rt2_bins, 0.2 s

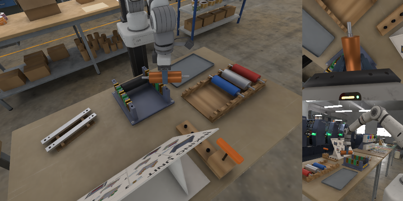R 713 -78 152, 0 0 -100, 91 -43 0, 47. Base. Camera 1176 -272 552, -66 17 -73, 35 93 -9

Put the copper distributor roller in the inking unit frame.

0 112 105 128 128 128 156 168 128 128 128
